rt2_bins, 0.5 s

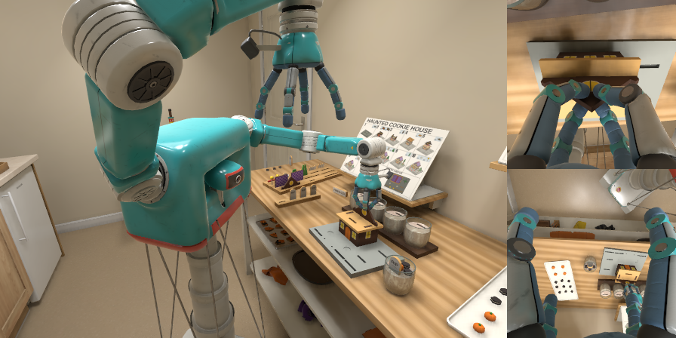R 372 -194 531, 0 0 -100, 0 100 0, 126, tips 0 -73 123, 72 0 123, 0 72 123, -72 0 123. L 526 264 138, 1 -3 -100, 99 -14 1, 10, tips 0 12 123, 12 0 123, 0 -12 123, -11 0 124. Base. Camera 469 -663 598, -35 88 -33, 93 35 -5

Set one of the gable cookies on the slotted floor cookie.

0 128 128 128 128 128 128 0 128 128 128 128 128 128 128 128 128 128 128 128 128 128 128 128 128 128 203 128 137 129 138 127 129 129 118 129 116 127 129 128 128 128
